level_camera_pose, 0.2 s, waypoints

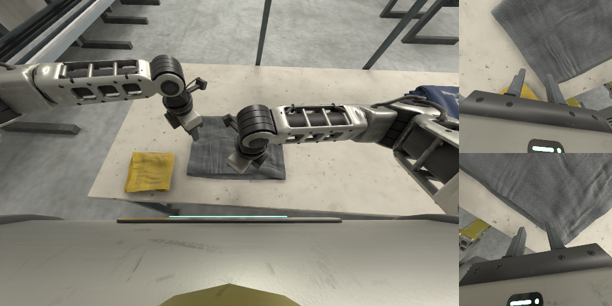R 46 425 187, 0 100 9, 65 -7 76, 40. L -125 411 294, 0 100 5, 65 4 -76, 40. Base. Head 0 62. Camera 1326, 0 88 47, 100 0 0
R512606297500600509565493576040 L469603324500600505565504424040 B500500500 E500500

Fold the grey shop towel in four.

R507605298502600508573493568040 L469602329501600504573502432040
